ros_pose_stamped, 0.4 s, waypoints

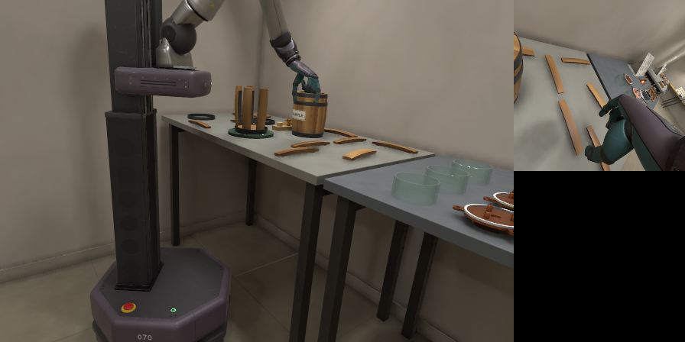R 504 122 979, -2 -9 -100, 94 -33 1, 40, tips 15 9 124, 15 85 125, 7 43 74, -10 40 66, -22 39 60. Base. Camera 331 -1135 1073, 1 96 -29, 100 1 6
pose: {position: {x: 0.5042, y: 0.1219, z: 0.9790}, orientation: {x: 0.814, y: 0.579, z: -0.036, w: 0.031}}
gripper: {position: 0.0404}
thumb: {thumb_x: 0.0151, thumb_y: 0.0088, thumb_z: 0.1243}
index: {index_x: 0.0149, index_y: 0.0848, index_z: 0.1253}
middle: {middle_x: 0.0066, middle_y: 0.0435, middle_z: 0.0744}
ring: {ring_x: -0.0099, ring_y: 0.0400, ring_z: 0.0662}
little: {little_x: -0.0217, little_y: 0.0393, little_z: 0.0596}
base: {forward: 0.0000, left: 0.0000, turn_left: 0.000}

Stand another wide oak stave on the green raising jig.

pose: {position: {x: 0.6004, y: 0.0122, z: 0.9148}, orientation: {x: 0.884, y: 0.466, z: 0.034, w: -0.017}}
gripper: {position: 0.0403}
thumb: {thumb_x: 0.0149, thumb_y: 0.0087, thumb_z: 0.1244}
index: {index_x: 0.0148, index_y: 0.0848, index_z: 0.1253}
middle: {middle_x: 0.0066, middle_y: 0.0435, middle_z: 0.0741}
ring: {ring_x: -0.0099, ring_y: 0.0402, ring_z: 0.0657}
little: {little_x: -0.0216, little_y: 0.0393, little_z: 0.0597}
base: {forward: 0.0000, left: 0.0001, turn_left: 0.000}
